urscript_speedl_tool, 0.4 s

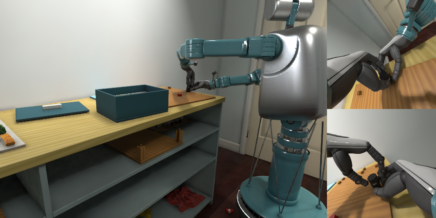R 184 239 1378, -88 37 -29, -31 0 95, 24, tips 15 27 124, 24 67 126, 6 65 125. L 178 207 1375, -1 100 -1, -47 -1 -88, 32, tips 15 -22 124, 23 -70 125, 7 -70 125. Base. Camera 1068, 1 27 96, 100 -2 0

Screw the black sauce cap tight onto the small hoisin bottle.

speedl(in_tool([0.000, 0.000, 0.000, 0.00, 0.00, 0.00]), a=5) # right
rq_move(231) # right
set_thumb([0.000, 0.002, 0.000]) # right
set_index([0.000, 0.000, 0.000]) # right
set_middle([0.000, -0.001, 0.002]) # right
speedl(in_tool([0.002, 0.001, 0.000, -0.01, 0.03, -1.51]), a=5) # left
rq_move(176) # left
set_thumb([-0.001, -0.014, 0.000]) # left
set_index([0.000, 0.003, 0.000]) # left
set_middle([0.000, 0.005, 0.000]) # left
set_base([0.000, 0.000, 0.000])
